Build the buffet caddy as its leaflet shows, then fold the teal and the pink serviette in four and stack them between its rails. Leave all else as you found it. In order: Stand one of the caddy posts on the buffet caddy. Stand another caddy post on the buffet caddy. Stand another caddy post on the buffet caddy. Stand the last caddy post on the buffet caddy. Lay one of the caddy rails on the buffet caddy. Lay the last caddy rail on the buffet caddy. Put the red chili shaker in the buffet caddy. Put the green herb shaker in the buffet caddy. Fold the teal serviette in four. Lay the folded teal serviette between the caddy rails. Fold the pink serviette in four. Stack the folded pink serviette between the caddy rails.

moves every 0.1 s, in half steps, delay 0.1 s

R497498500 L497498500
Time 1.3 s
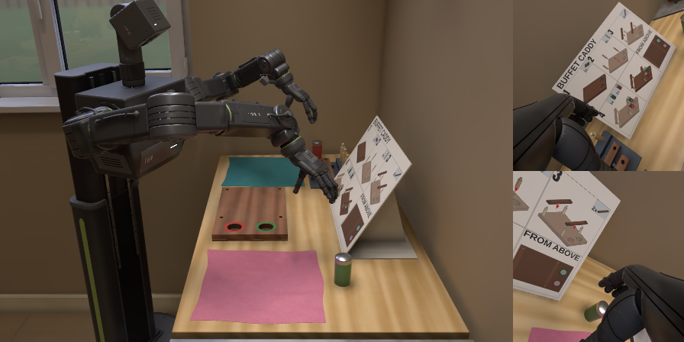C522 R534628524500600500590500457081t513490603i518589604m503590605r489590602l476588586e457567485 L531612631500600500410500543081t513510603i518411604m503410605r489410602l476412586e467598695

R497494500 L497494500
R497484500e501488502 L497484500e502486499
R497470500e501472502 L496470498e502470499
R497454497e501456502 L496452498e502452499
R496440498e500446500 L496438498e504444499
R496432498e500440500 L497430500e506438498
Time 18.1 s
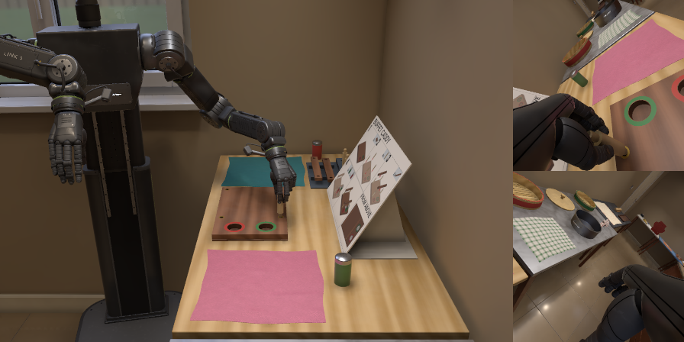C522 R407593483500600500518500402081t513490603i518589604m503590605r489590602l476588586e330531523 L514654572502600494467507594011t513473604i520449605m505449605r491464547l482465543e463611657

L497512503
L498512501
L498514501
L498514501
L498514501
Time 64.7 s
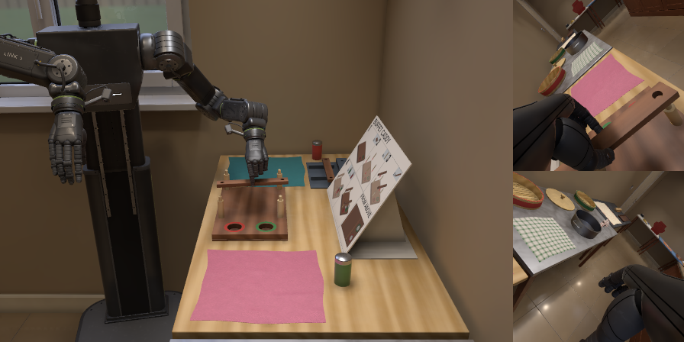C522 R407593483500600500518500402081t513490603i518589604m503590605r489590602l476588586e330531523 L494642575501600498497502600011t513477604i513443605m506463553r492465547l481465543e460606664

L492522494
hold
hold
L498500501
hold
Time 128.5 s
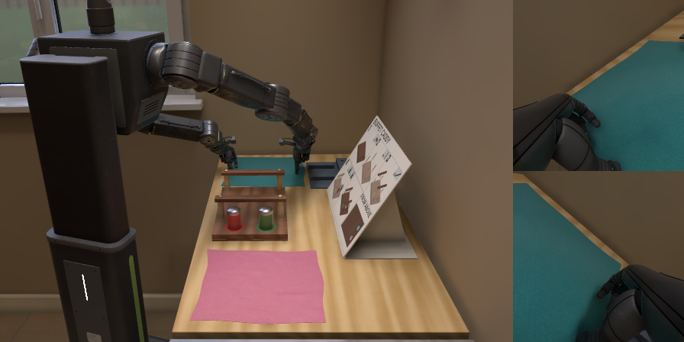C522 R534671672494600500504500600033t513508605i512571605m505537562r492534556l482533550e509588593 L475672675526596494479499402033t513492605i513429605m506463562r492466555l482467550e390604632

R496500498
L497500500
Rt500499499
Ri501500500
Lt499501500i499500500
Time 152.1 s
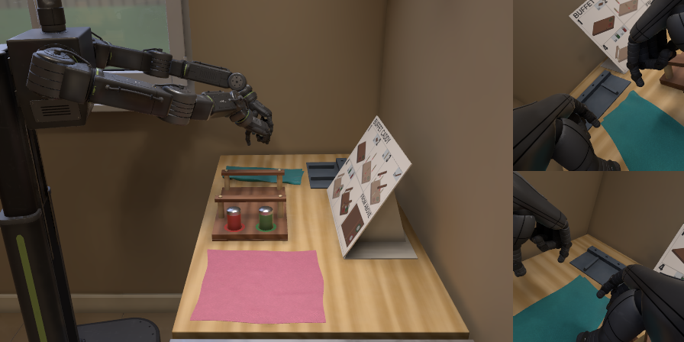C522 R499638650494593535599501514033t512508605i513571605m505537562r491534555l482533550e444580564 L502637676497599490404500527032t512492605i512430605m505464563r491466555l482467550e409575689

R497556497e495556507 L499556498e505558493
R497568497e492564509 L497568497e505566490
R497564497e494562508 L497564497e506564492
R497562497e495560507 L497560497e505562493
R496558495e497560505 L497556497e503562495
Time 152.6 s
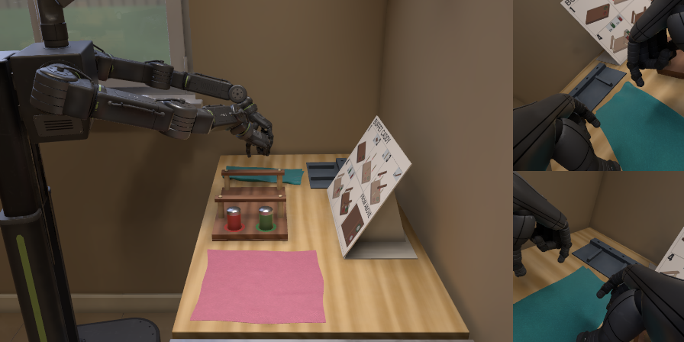C522 R499649650494593535599501515033t512508605i513571605m505537562r491534555l482533550e444590564 L502649676497599490404500527032t512492605i512430605m505464563r491466555l482467550e410585689

R497554497e498558504 L497554497e505560496
R497556497e497558505 L497556497e503562495
R497554497e498558504 L497554497e505560496
R497550497e500556503 L497550497e503558497
R497538497e503548500 L497538497e503548500
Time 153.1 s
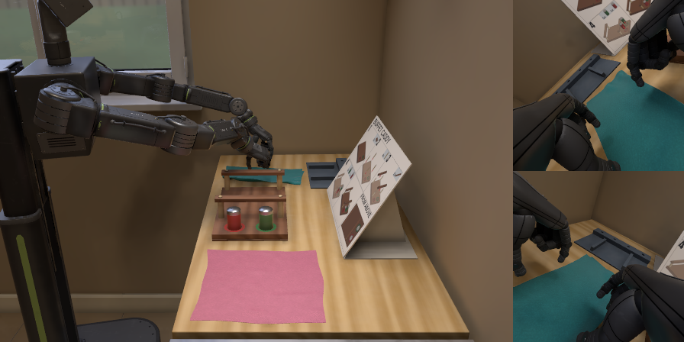C522 R499662650494593535599501515033t512508605i513571605m505537562r491534555l482533550e444604564 L502662676497599490404500527032t512492605i512430605m505464563r491466555l482467550e410599689

R497522497 L497522497
hold
hold
hold
R500510500 L502510499500502500500
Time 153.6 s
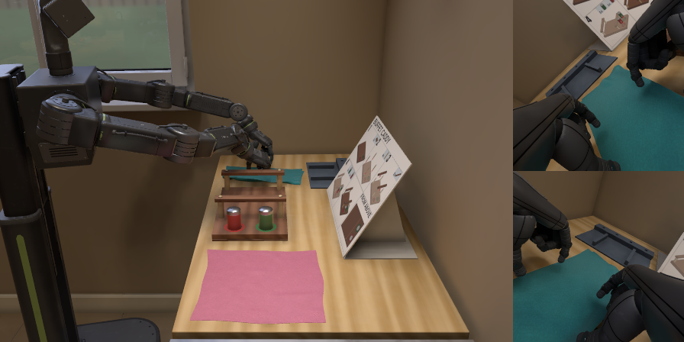C522 R499665650494593535599500514033t512508605i513571605m505537562r491534555l482533550e445608564 L502665676497599490404500527032t512492605i512430605m505464563r491466555l482467550e409603690

R502522506502502499500 L504522499
R504530507 L506530498
R504530505 L503530497
R500524500 L500524497
R499518498 L499518496
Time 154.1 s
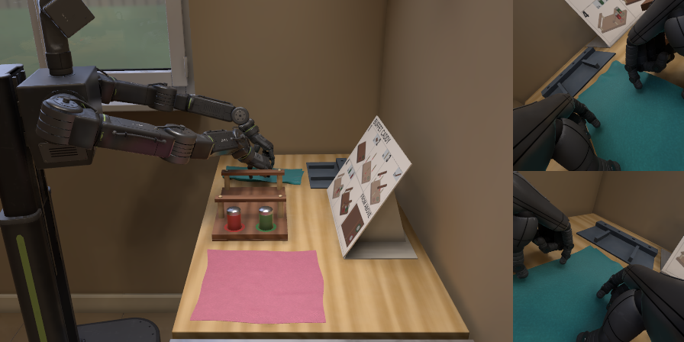C522 R500670651495593536599500514033t512508605i513571605m505537562r491534555l482533550e442609568 L503670676497599490404500528032t512492605i512430605m505464563r491466555l482467550e411605687

L497512497
hold
hold
hold
Lt501501500
hold
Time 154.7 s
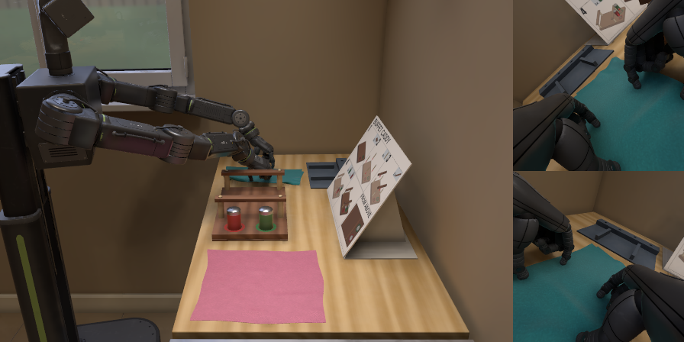C522 R500671651495593536599500514033t513508605i513571605m505537562r491534555l482533550e440610570 L503672676497599490404500528032t513492605i513430605m505464563r491466555l482467550e412606685

R497502497
L497502497
R496502498 Lt500501499
Ri500499500 L497504497
hold
Lt501501500
R497504497i499499500
Rt500504500i500496500 Lt500495500i500504500
Rt500505500i500495500 L497504497t500494501i500505500
hold
Rt500505500i500495500 Lt500495500i500505500
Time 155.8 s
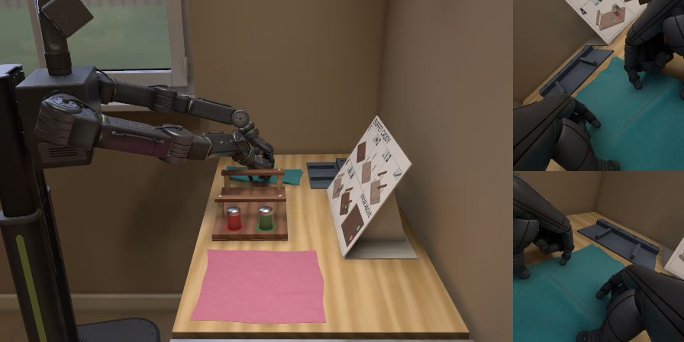C522 R499671651495593536599500514030t513510605i513568605m505537562r491534555l482533550e440610570 L503672676497599490404500528030t512490604i513432605m505464563r491466555l482467550e412607685

R499504498i499495500 Li500505500
Rt499504500 Li500505500
Rt499504500i500495500 Lt500496500i500505500
Rt499504500i500495500 L499504498t500496500i500505500
Rt499505500i500494500 Lt500496500i500505500
Ri500494500 Lt500496500i500505500
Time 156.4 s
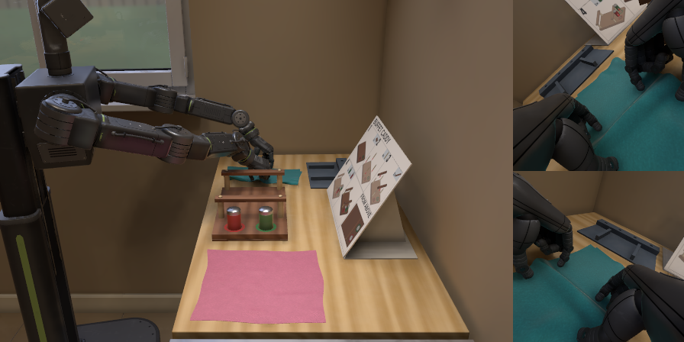C522 R499671652495593536599500514025t514513605i513564606m505537562r491534555l482533550e440610570 L503672676497599490404500528023t512486604i513437605m505464563r491466555l482467550e412607685

Rt499505500i500494500 Lt500496500i500505500
Rt499505500i500493500 Lt500496500i499506500
Rt499505500i500493500 Lt500496500
Rt499505499i500492499 Lt500496500i500506500
R499504496t499505500i500491499 Lt500496500i500507499
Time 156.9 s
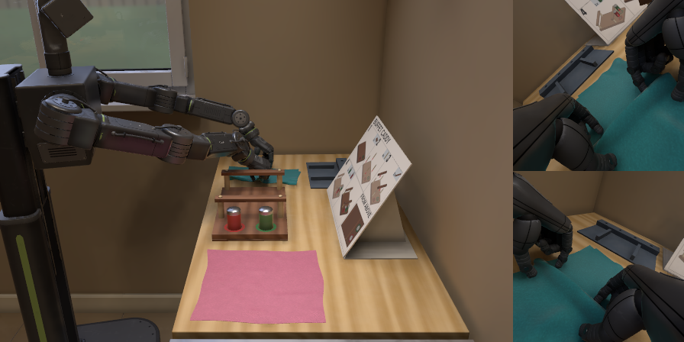C522 R500671652495593536599500514018t514518605i513559606m505537562r491534555l482533550e440610570 L504671676497599490404500528017t512482604i513442606m505464563r491466555l482467550e412607685

Rt499505500i500491499 Lt500496500i500507499
Rt499504500 Lt500495500i500507500
Rt499505500i500493500
Rt499506500i500494500 L499504498t500495500i501505500
Rt498506500i500494500 Lt500495500i501507499
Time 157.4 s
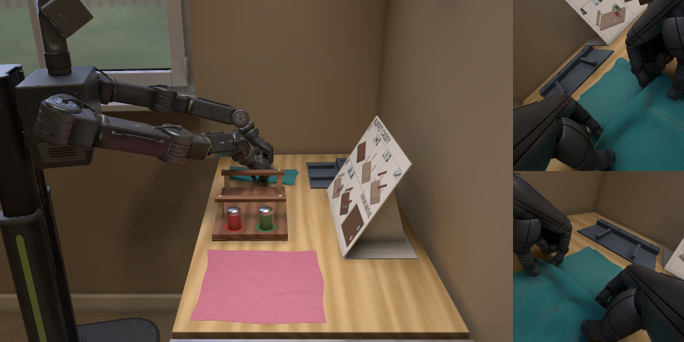C522 R499671652495593536599500514009t514522605i514550606m505537562r491534555l482533550e440610570 L503671676497599490404500528008t513478605i513449606m505464563r491466555l482467550e412607685

R497506497t499507499i501492498 Lt500495500i501507499
Rt499507499i501492498 Lt500495500i501507499
R497504497t499507499 L497504497t500494500i501505499
Lt500494500i501505499
Rt498503499i500498499 Li501506498
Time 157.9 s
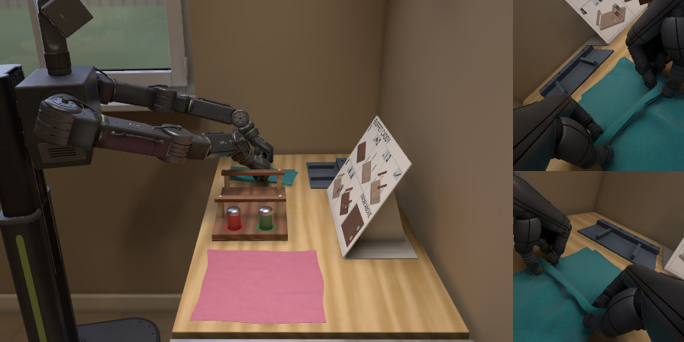C522 R499671652495593536599500514000t514528605i514543605m505537562r491534555l482533550e440610570 L503671676497599490404500528001t513473605i514456606m505464563r491466555l482467550e412607685

Rt499511497i502490497m500500499r500500499l500500499 Lt500498499
Rt500517494i503484493m500500497r500500497l501500498 Lt501490497i501507498m500500499
Rt500520492i503481491 Lt501483495i502513495m500500497r500500498l501500498
Rm500500497l501500498 Lt502477491i503519491
Ri503481491m500500497r500500498l501500498 Lt502478492m500500497r500500497
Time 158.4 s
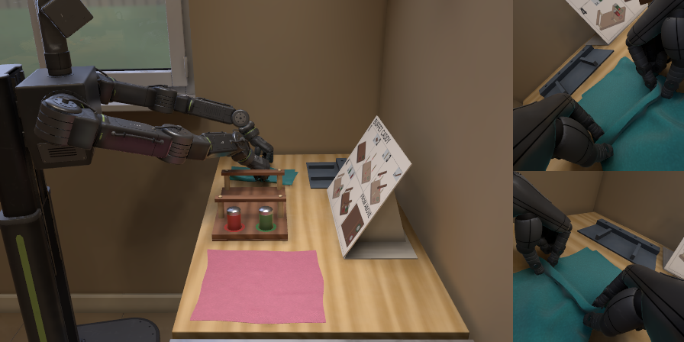C522 R499671652495593536599500514000t515530605i515542605m505537560r491534553l482533548e440610570 L503671676497599490404500528000t513471605i514458605m505464561r491466555l482467549e412607685

Rr500500498 Lm500500497l501500498
Rm500500497r500500498l500500498 Lr500500498
Rr500500498l500500498 Lm500500497r500500498l500500498
Rm500500498r500500498 Lt502479492r500500498l500500498
Rm500500498r500501498l500501498 Lm500500497r500500498
Rm500500498r500501498 Lr500500498l500500498
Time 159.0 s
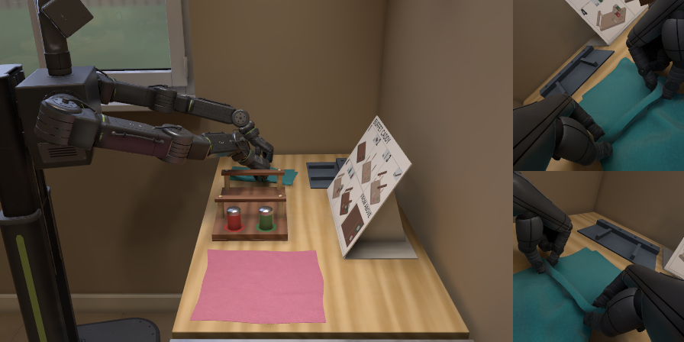C522 R499671652495593536599500514000t515530605i515542605m505537555r492534550l482533545e440610570 L504671676497599490404500528000t513470605i515458605m505463556r492466551l482467545e412607685

Rm500501498 Lm500500498r500499498l500499498
R499498496r500501498l500501499 L496498498m500499498r500499498
R499486496 L496490498
R499472496r500501499 L496476498r500499499l500499499
R497458497l500501500 L499462498r500499499
R497452497 L497452497
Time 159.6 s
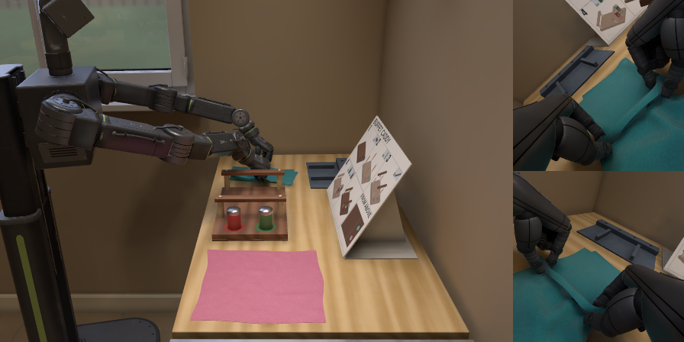C522 R500670652495593536599500514000t514530605i514542605m505538553r492535547l482535543e441610569 L503670676497599490404500528000t513470605i515458605m505462553r492465548l482466543e411606686

R496450495 L496450495r500499499
R497462497 L497462497
L497478497
hold
R497496497
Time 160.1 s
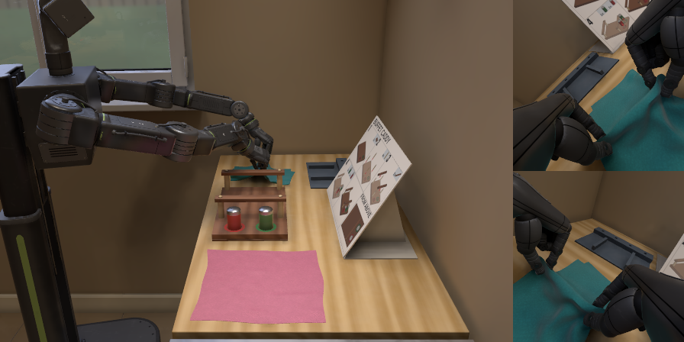C522 R500662652495593536599500513000t514530605i514542605m505538553r492536547l482535543e444607566 L503663676497599490404500528000t513470605i515458605m505462553r492464547l482465542e410602689

L497496497
hold
R497492497500498500500 L497490497500502500500
R497474497496494498500 L497472497502506499500
R497448500493490498500 L497448497502510499500
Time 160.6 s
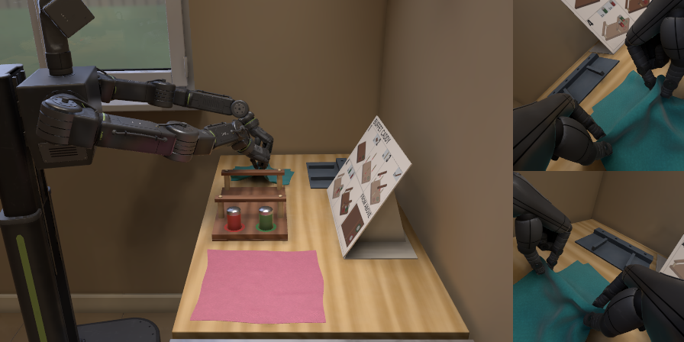C522 R500662652495593536599500514000t514530605i514542605m505538553r492536547l482535543e444607566 L503662676497599490404500528000t513470605i515458605m505462553r492464547l482465542e410602689

R496420498490486495500 L497420497502512499500
R497398500490486495500e520444493 L497400497502514499500
R497380497489486496500 L497380497504514499500
R499370498489486496500 L496370495504516499500e505442509
R496366498489484496500 L496364495504516499500e507440505
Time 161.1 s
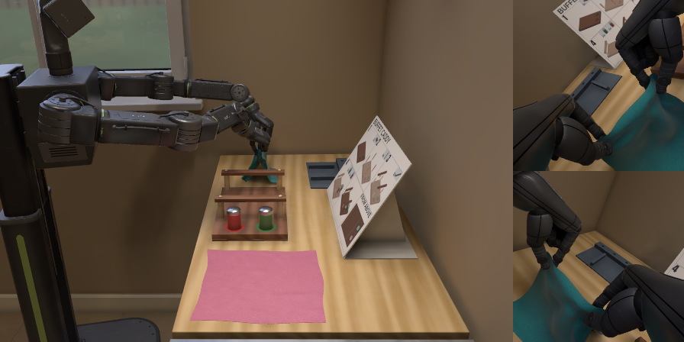C522 R500645652495596529597498522000t515530605i514542605m505538553r492536547l482535543e448599564 L504645676497600492407500536000t513470605i515458605m505462553r492464547l482465542e409596691

R493364495490484498500 L493364492502516499500e507442502
R486366483490484498500e514416485 L486368481502514499500e505446503
R476376466490484498500e520418462 L474376464502514499500e495450510
R458398442490482495500 L456398440503512500500e482458516
R444424419490480495500 L439424418503510500500
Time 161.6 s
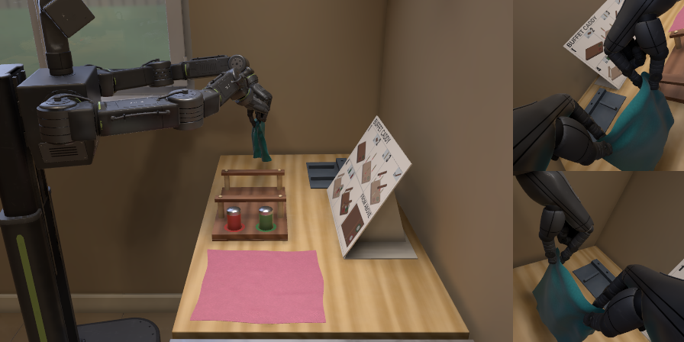C522 R498619649495598521594498533000t515530605i514542605m505538553r492536547l482535543e451583561 L501619673498600494411501546000t513470605i515458605m505462553r492464547l482465542e409585694

R431454401489480496500e528466391 L427454400503510500500
R426476392489478496500e520462380 L420476392503510500500
R422492388487478498500e513466383 L416492387502508499500
R422498388489478499500e504466383 L415498386502508499500
R422502388489478499500e496462385 L415500386502508499500
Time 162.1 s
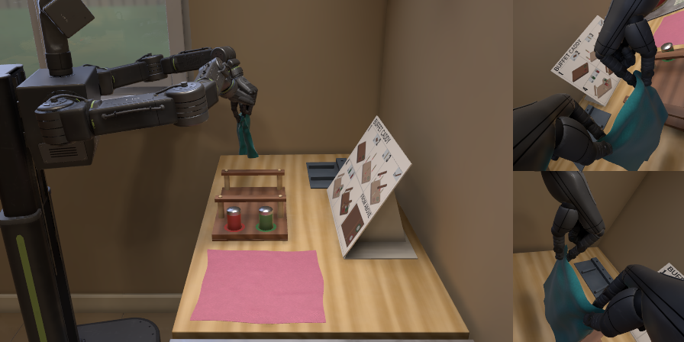C522 R484611630497599514589496546000t515530605i514542605m505538553r492536547l482535543e456574539 L487611654499600497414500551000t513470605i515458605m505462553r492464547l482465542e403580698

R420502386489478499500e490468390 L415502386503510500500
R420502386489478499500e484474392 L415500386501510502500
R420502386487478498500 L415502386501510502500
R422502388487478498500 L415500386500508500500
R422504388487478498500 L415504386502508499500
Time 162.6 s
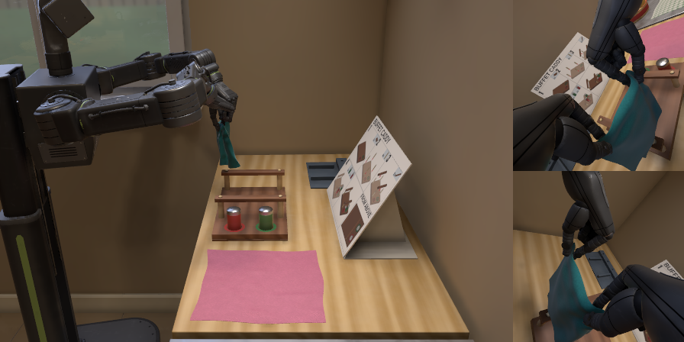C522 R469611608498600507581498559000t515530605i514542605m505538553r492536547l482535543e454568517 L471611632499600499417500556000t513470605i515458605m505462553r492464547l482465542e401579700

R422510391489478496500 L416510387502508499500
R425528398490480498500 L420528398503508500500e537498473
R436560420 L434560420
R453594445496492501500e484546453 L451592447
R472618471 L471618472498502501500
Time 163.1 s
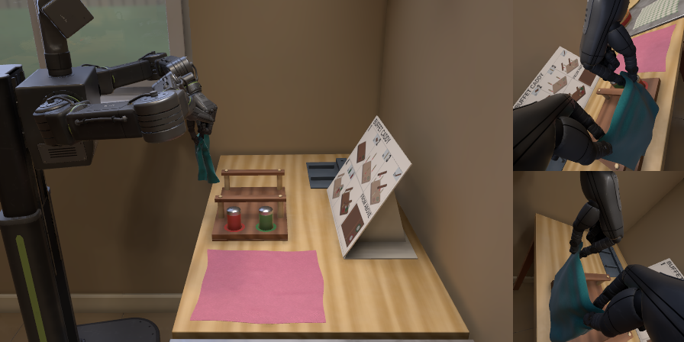C522 R455616588500600501573499569000t515530605i514543605m505538553r492536547l482535543e448570497 L456616612500600501420500560000t513469605i515458605m505462553r492464547l482465542e407578695

R494624487 L492624488
R524612495 L526614496
R560590496 L561590497
R594558493 L594558496e535526464
R617536492 L617536494e546508455
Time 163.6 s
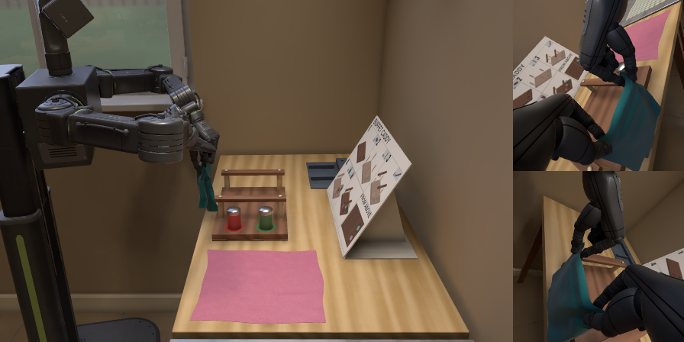C522 R459637586499600500572501570000t515530605i514543605m505538553r492536547l482535543e448581494 L460637610500600500420499560000t513469605i515458605m505462553r492464547l482465542e409590693

R625530492 L625530495
R627538494 L626538497
R620556495 L619556497
R611570494 L611570497
R603578493 L601580498
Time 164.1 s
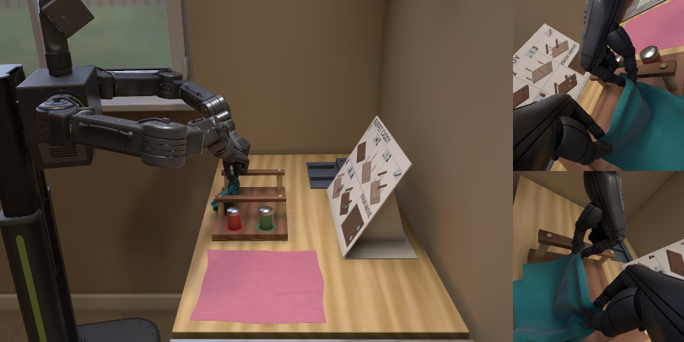C522 R483645585499600500572501570000t515530605i514543605m505538553r492536547l482535543e449584496 L484646609499600500421499561000t513469605i515458605m505462553r492464547l482465542e419592683

R595578494 L594578498
R583572495 L581572499
R570562495 L568562499
R554548495 L554548498
R540536497t500518493i503482492 L538536499t502481492i503518491
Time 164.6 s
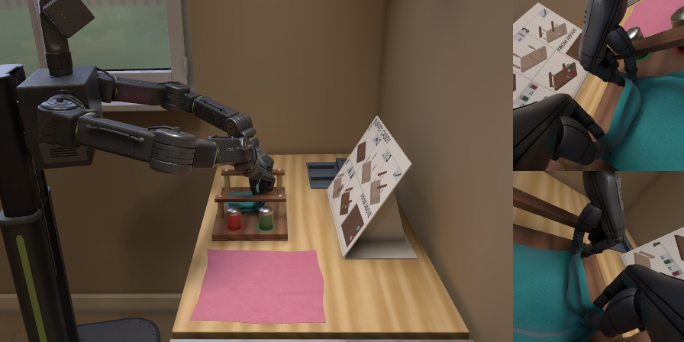C522 R501660584499600500572501570000t515530605i514543605m505538553r492536547l482535543e451591504 L501660608499600500421499561000t513469605i515458605m505462553r492464547l482465542e426600669

Rt499510496i501491496m500499503r500500501l500500501 L523522499t501489496i501508496m500500503r500501501l501501502
R510512499t498498499i499506500m500500505r500499503l501498504 Lt500502499i499493500m500500506r500501503l501502506
Rt498492500i499515500m500499508r500499505 Lt500509500i499486500m500501509r500501505l501502507
Rt498490500i499516499r500499504l501498505 Lt500511500i499485500m500501506r500501504l500501505
Ri499512500m500499504l500499504 Ll500500503
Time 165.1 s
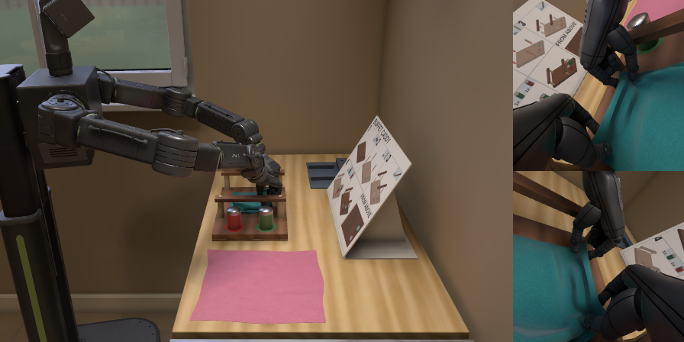C522 R505663584499600500572500570005t513526604i513551605m505537559r492535551l482533546e452594507 L506663608500600500420499560004t513473604i514449605m505463560r492465551l483467548e428603664

Rt500496500i500504500m500500502r500500502 Lt500504500i499496500m500500501r500500502
Rt500499500 Lm500500501r500500502
Ri500499500r500500502 L498498501
R500498500 L501498502r500500502
R506498500i499501500r500499502 L506498500
R513496500t500506499i500496499r500499501 L510496499
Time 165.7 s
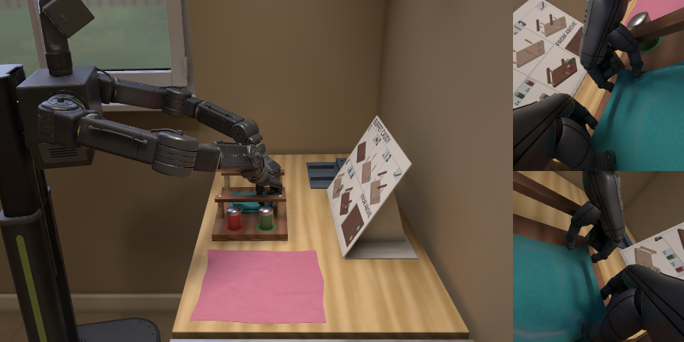C522 R505663584499600500572500569014t512521604i513558605m505536562r492534554l482533550e452594507 L506663608500600500420500560014t513479604i513442605m505464562r492466554l482467550e428603664

R518494500t501508499i501494499m500500499l500500499 L516494500t500503500i500497500r500501501
R520484499t500504499i500497499 L520484499
R518470500t500495501i500505501m500500501l501500500 L518470500t500504500i500496500
R513446500t500484501i499514501m500500501l500500501e505470503 L513446500t500508500i500492500e512470492
R504422499t500483501i500515501e505456496 L506422500t500510500i500490500
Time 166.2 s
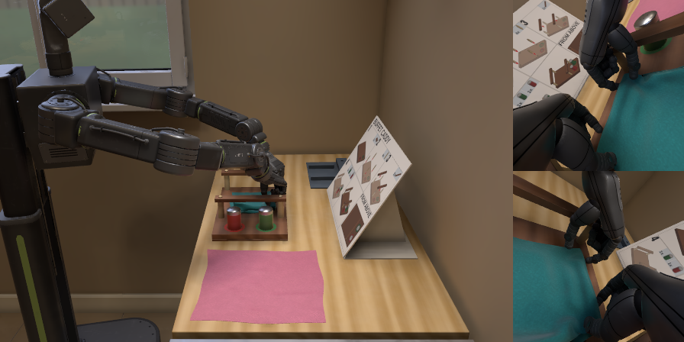C522 R509662584499600500572500570008t513525604i513555604m505536562r492533555l482533549e452593508 L509662608500600500420500560018t513482604i513439605m505464562r492467556l482467550e429602661

R493394495 L494394505
R481376487i500505500 L481374514
R461364473 L462362530
R446360459 L449360544
R434368448e463438426 L439368558e463436580
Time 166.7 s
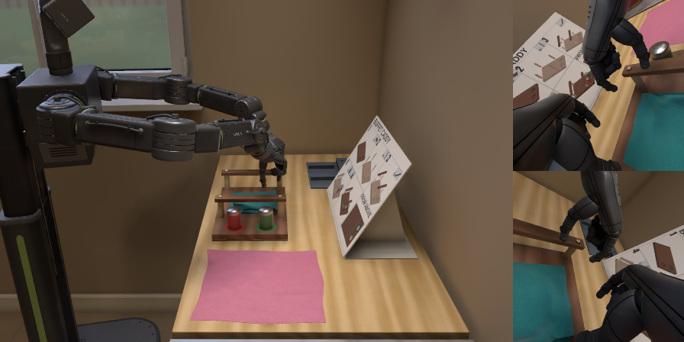C522 R508642582500600500572500569032t513509605i513570605m505536562r492533555l482533550e452583503 L509642609500600500420500560033t513492605i513429605m505464562r492467556l482467550e429592667

R433382444e460442432 L437382562
R440404449498500501500e461456439 L443404557
R453428458 L454428545
R471456475 L471456528
hold
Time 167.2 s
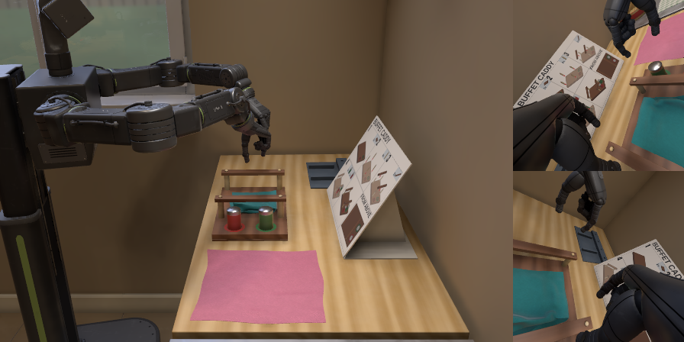C522 R496620572501600500572499569033t513508605i513570605m505536562r492533555l482533550e444573489 L498620620501600500420500560033t513492605i513429605m505464562r492467556l482467550e421581681

hold
hold
R497498500
hold
hold
hold
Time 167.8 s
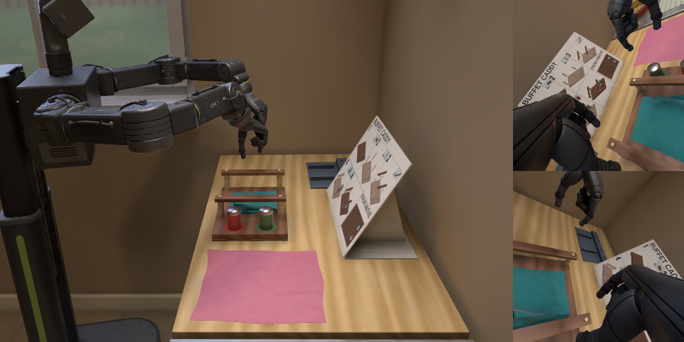C522 R495617571500600500572500569033t513508605i513570605m505536562r492533555l482533550e443572488 L496617622500600500420500560033t513492605i513429605m505464562r492467556l482467550e420580683

R497498503 L498500504
hold
hold
hold
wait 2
B500501497
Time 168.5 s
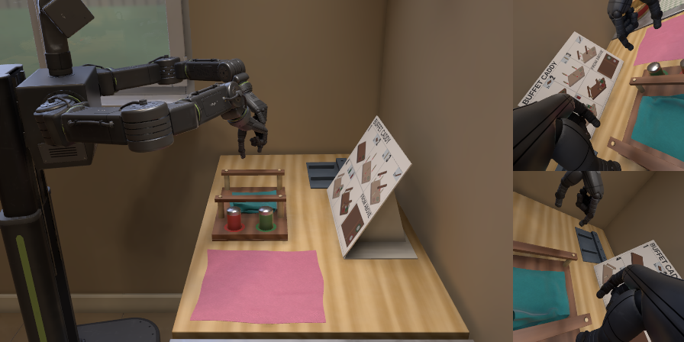C522 R494617571500600500572500569033t513508605i513570605m505536562r492533555l482533550e443572488 L496617622500600500420500560033t513492605i513429605m505464562r492467556l482467550e420580683

B501503492
B501505485
B502507478
B502510470
B503513463
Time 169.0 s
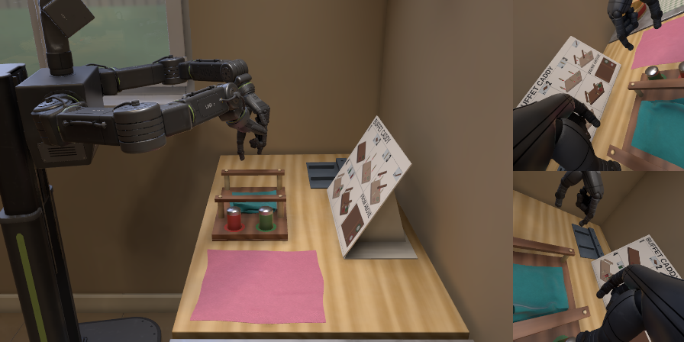C522 R494617566500600500575500566033t513508605i513570605m505536562r492533555l482533550e439572486 L498617617500600500423500564033t513492605i513429605m505464562r492467556l482467550e424580682

B504515456
B505516450
B506518444
B506521438
B506523433
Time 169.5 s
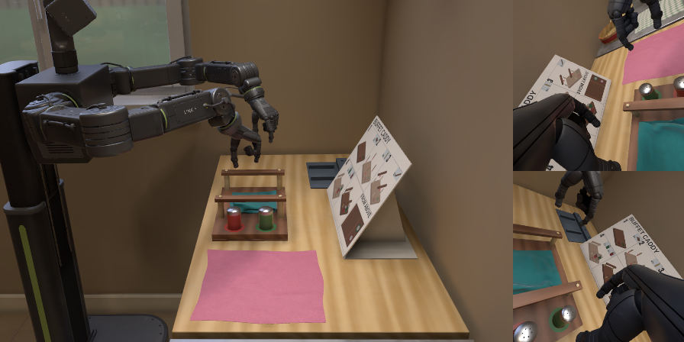C522 R491617550500600500586500552033t513508605i513570605m505536562r492533555l482533550e424572481 L504617600500600500436500577033t513492605i513429605m505464562r492467556l482467550e440580677

B507524428
B508525424
B508526420
B508527418
B509528415
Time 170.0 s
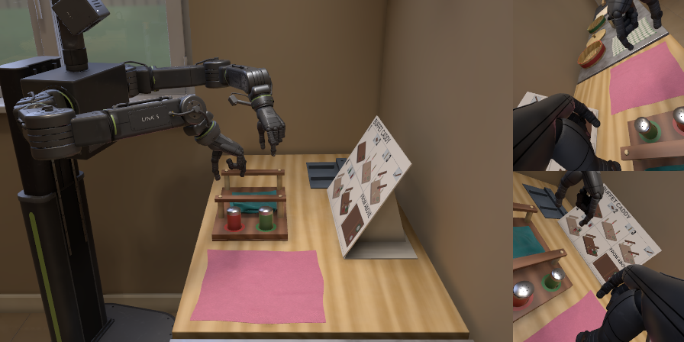C522 R479617526500600500597500524033t513508605i513570605m505536562r492533555l482533550e392572480 L506617569500600500461500592033t513492605i513429605m505464562r492467556l482467550e470580660

B509529413
B509529412
B509529411
B510529411
B509529412
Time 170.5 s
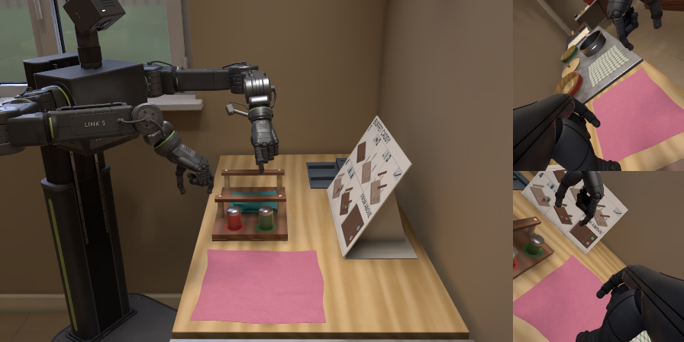C522 R461617506500600500600500496033t513508605i513570605m505536562r492533555l482533550e368572485 L499617540500600500489500599033t513492605i513429605m505464562r492467556l482467550e488580640

B509528414
B509528416
B509527418
B508526421
B507525425
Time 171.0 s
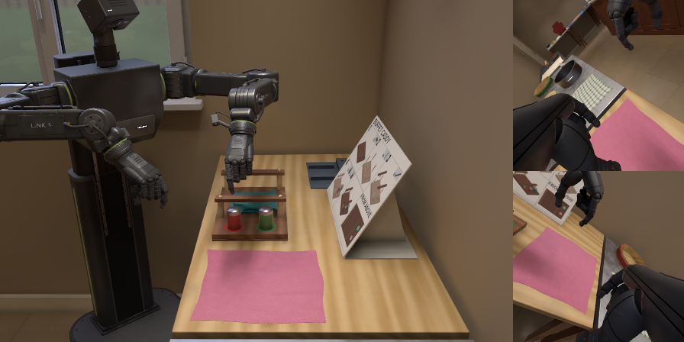C522 R436617492500600500594500466033t513508605i513570605m505536562r492533555l482533550e341572500 L483617513500600500519500598033t513492605i513429605m505464562r492467556l482467550e503580611

B507523429
B506522434
B506520440
B505518445
B505516451
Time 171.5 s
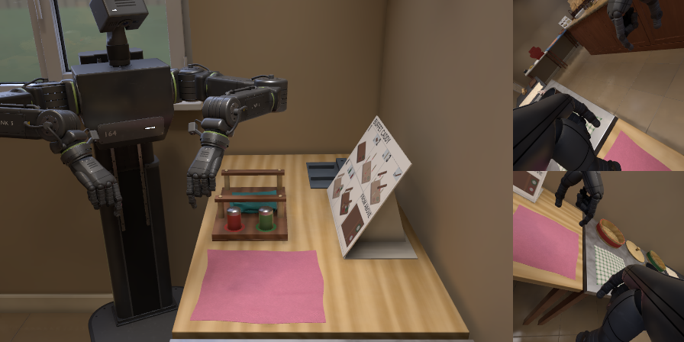C522 R415617486500600500583500444033t513508605i513570605m505536562r492533555l482533550e324572518 L465617495500600500542500591033t513492605i513429605m505464562r492467556l482467550e508580585

B504514458
B503512465
B502509472
B502507479
B501504487
